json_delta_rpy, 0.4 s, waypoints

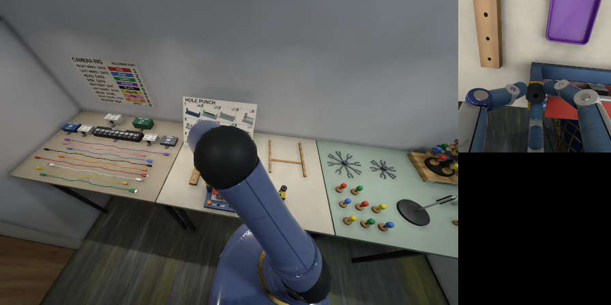R 373 325 123, 2 2 -100, -41 -91 -3, 23, tips 0 -19 146, 18 11 148, -15 11 147. Base. Camera 14 164 790, 61 11 -79, 18 -98 0

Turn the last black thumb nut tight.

{"arm": {"position": {"x": -0.7, "y": 1.6, "z": 0.3}, "rotation": {"roll": 0.0, "pitch": 0.0, "yaw": 18.4}, "grip": 0.19, "thumb": {"thumb_x": 0.0, "thumb_y": -2.4, "thumb_z": 0.0}, "index": {"index_x": 1.1, "index_y": -0.1, "index_z": -1.3}, "middle": {"middle_x": -1.9, "middle_y": -0.2, "middle_z": -1.2}}, "base": {"forward": 0.1, "left": -0.1, "turn_left": 0.0}}
